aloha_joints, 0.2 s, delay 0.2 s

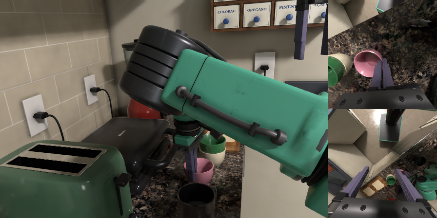R joints 154 32 -126 83 -41 103 -141, 375 -112 354, 0 0 -100, 0 100 0, 80. L joints 113 29 -126 94 111 -60 84, 523 116 41, 5 -9 -100, -50 86 -10, 2. Torso joints 794. Camera 7 444 437, 85 -42 -32, -46 -89 -7
[1.972, 0.509, -2.206, 1.645, 1.930, -1.041, 1.464, 0.03, 2.689, 0.567, -2.202, 1.448, -0.714, 1.795, -2.464, 1.00, 0.794]

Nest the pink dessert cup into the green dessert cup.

[1.978, 0.513, -2.207, 1.656, 1.930, -1.041, 1.470, 0.00, 2.690, 0.568, -2.202, 1.449, -0.714, 1.795, -2.464, 1.00, 0.794]
